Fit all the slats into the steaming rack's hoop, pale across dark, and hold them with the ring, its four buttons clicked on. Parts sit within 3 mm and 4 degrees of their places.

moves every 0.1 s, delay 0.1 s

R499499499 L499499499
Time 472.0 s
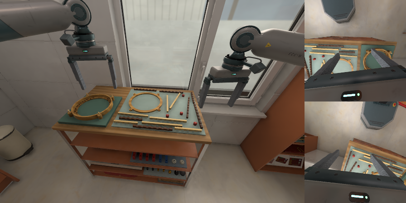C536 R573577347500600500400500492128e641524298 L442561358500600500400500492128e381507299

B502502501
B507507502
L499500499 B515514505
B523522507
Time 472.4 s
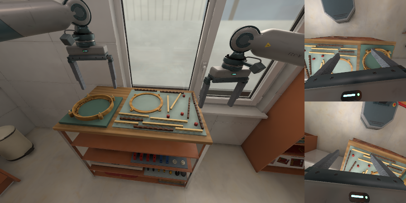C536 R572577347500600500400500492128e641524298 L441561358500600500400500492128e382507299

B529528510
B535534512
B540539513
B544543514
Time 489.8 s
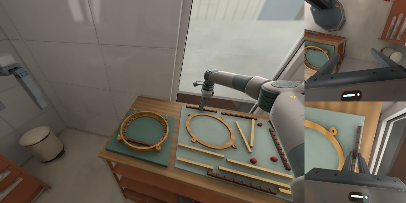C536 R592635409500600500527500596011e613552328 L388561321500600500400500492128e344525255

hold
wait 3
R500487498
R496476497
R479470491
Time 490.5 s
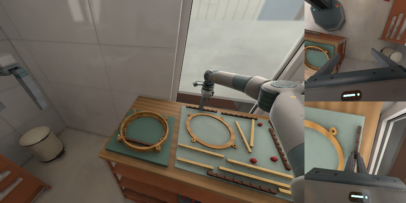C536 R592632409500600500527500596012e613550327 L388561321500600500400500492128e344524255

R458473483e498478499
R441479477e494479501
R434483474e489483505
R431486473
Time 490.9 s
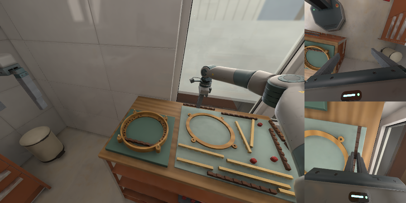C536 R579625405500600500527500596012e613544327 L388561321500600500400500492128e344525255

R431487473500499500500
R431487473
R431487473
R431487473
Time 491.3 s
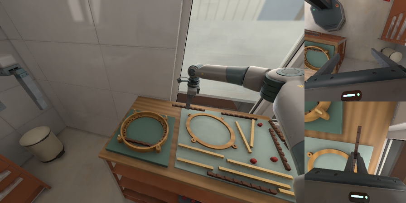C536 R554621395501600501527499596012e607540330 L388561321500600500400500492128e344525255

R431487473e468490512
R431488473e464487512
R431488473
R431488473499499501500
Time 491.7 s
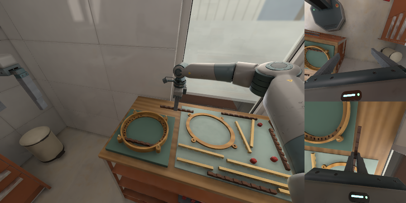C536 R531618386501600500527499596012e597536333 L388561321500600500400500492128e344525255

R432487473
R432488472
R432491473
R436502474
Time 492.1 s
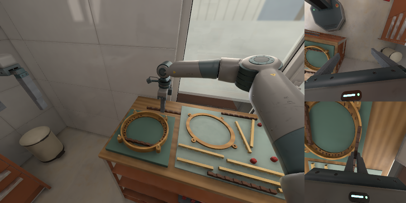C536 R512614379501600500526500597012e583533337 L388561321500600500400500492128e344525255

R442514477
R460523483
R477525490
R492517496
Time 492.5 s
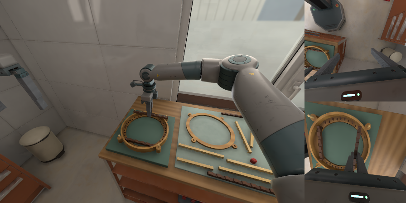C536 R495619372501600500526500597012e571536339 L388561321500600500400500492128e345524255

R498509498
hold
hold
R501499499
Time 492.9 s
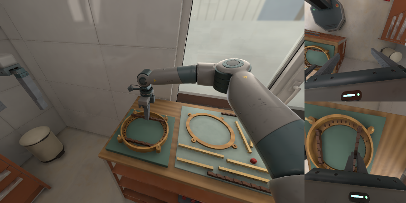C536 R493622372500600500526500597012e570538339 L388561321500600500400500492128e344524255

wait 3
R502499499
hold
hold
R502499499
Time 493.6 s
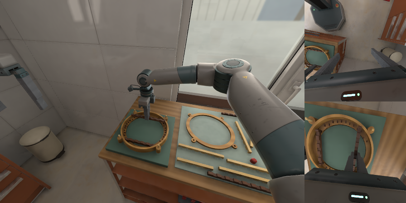C536 R493622372500600500526500597012e571538339 L388561321500600500400500492128e344524255

R502501499e497498500
R502502498501500500500e498499500
R502504498
R501505499
R501506500
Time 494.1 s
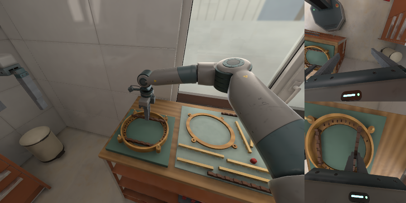C536 R494623371500600500526500597012e571537339 L388561321500600500400500492128e344524255

R501507501
R501507501
R501506500
R501506499
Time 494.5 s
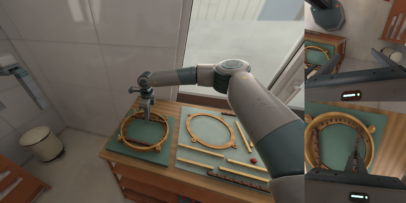C536 R494626372500600500526500597012e570539339 L388561321500600500400500492128e344524255

R501507499
R501507499
R501507499
hold
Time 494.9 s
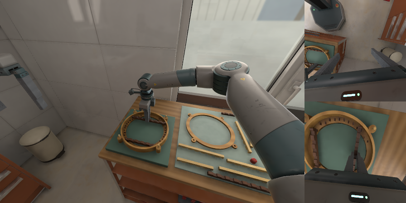C536 R494628372500600500526500597012e570540339 L388561321500600500400500492128e344524255

hold
hold
hold
R501499499500500500510
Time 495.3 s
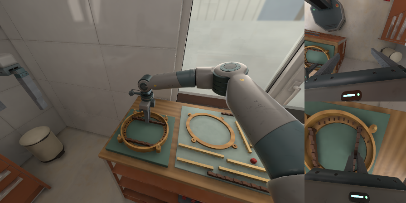C536 R494629372500600500526500597012e570541339 L388561321500600500400500492128e344524255

hold
hold
hold
R502493499
R502482499
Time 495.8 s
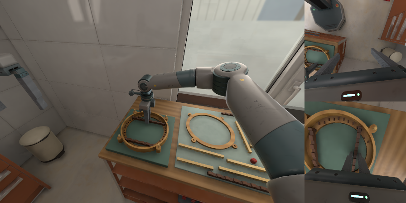C536 R494629372500600500526500597022e570540339 L388561321500600500400500492128e344524255

R510470500
R525461502
R543463504
R558473505
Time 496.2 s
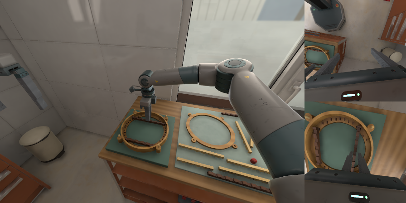C536 R498620372500600501526499597022e577535338 L389561321501600500400500492128e345524255

R567486506e553492487
R571495506500501500500
R572499506
R573501507
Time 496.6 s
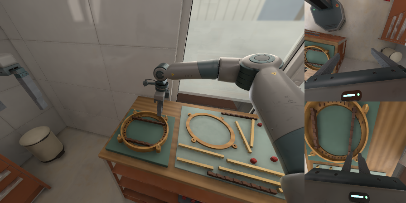C536 R518615375500600501526499597022e595533333 L388561321500600500400500492128e344524255

R573502507
R573502507
R573503506e545505478
R573502506
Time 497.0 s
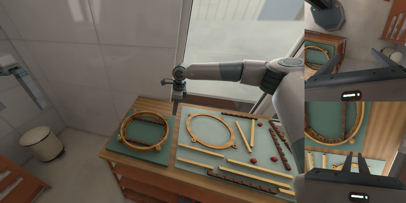C536 R544616378500600501526499596022e612535326 L388561321500600500400500492128e344525255

R573502507
R573502507
R573503507500501500500
R573503506e531507478
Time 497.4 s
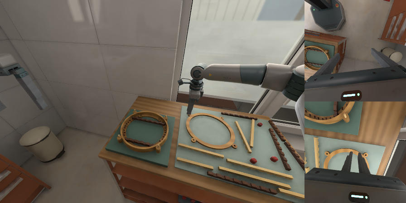C536 R565617380500600500526500596022e625537318 L388561321500600500400500492128e344525255

R573502506
R573502506
R573502506
R573503507
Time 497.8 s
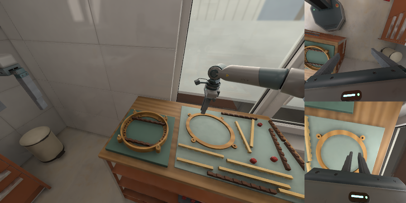C536 R588618383499600500527500596022e635539310 L388561321500600500400500492128e344525255

R572502507500501499500
R572502507e512506489
R572502506e510504490
R572502506
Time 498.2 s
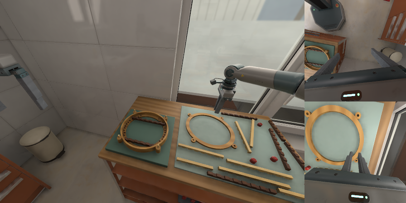C536 R611619386499600500528500596022e640541305 L388561321500600500400500492128e344525255

R572502506
R572502507
R570507506
R566514506
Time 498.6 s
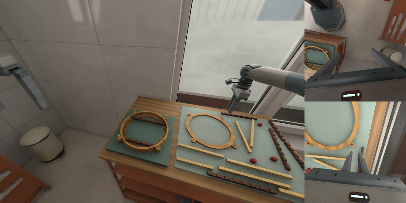C536 R634620389499600500528500596022e642544304 L388561321500600500400500492128e344525255

R553520504
R535523503
R517519501
R506512500
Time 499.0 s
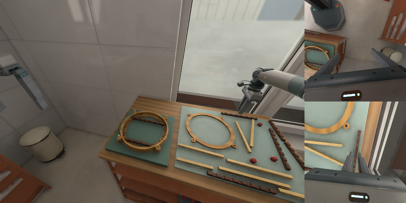C536 R650627390499600500528500596022e640549306 L388561321500600500400500492128e344525255

hold
hold
hold
hold
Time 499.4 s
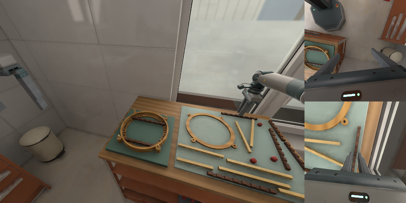C536 R651629391500600500528500596022e640550306 L388561321500600500400500492128e344525255

hold
R498499499
hold
R497498499
R498498499
hold
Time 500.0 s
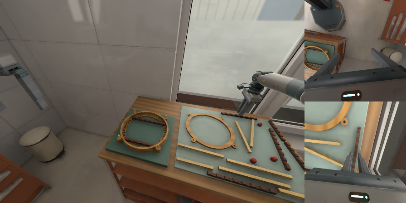C536 R651629391500600500528500596022e640550306 L388561321500600500400500492128e344525255

hold
R500506499500499500500
R500513500
R500517500
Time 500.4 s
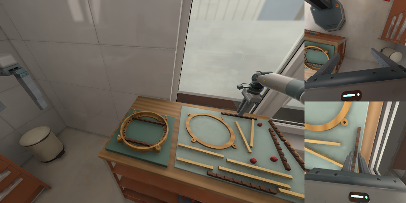C536 R651631391500600500527500596022e640550307 L388561321500600500400500492128e344525255

R500516500
R500510500
hold
hold
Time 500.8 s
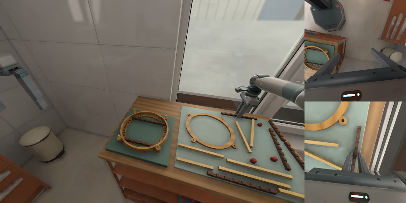C536 R651635391500600500527500596022e639553307 L388561321500600500400500492128e344525255

hold
R499499498500500500479
hold
hold
hold
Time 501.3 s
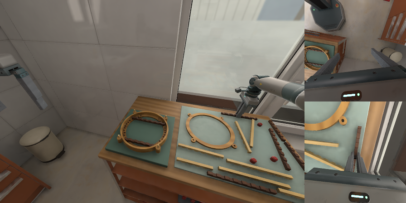C536 R651635391500600500527500596011e639553307 L388561321500600500400500492128e344525255

R500499499
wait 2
R500488499
R496477498
R479472493e506481492
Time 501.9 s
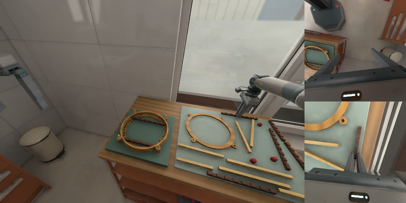C536 R650631391500600500527500596011e640551307 L388561321500600500400500492128e344525255

R458476487
R441483482
R434488479
R431491479499499501500
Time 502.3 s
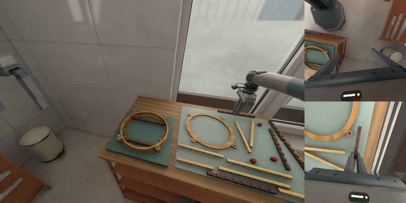C536 R635627387501600501527499596011e644546302 L388561321500600500400500492128e344525255

R431493479
R430494479
R429493479e494493506
R429493479e491491509
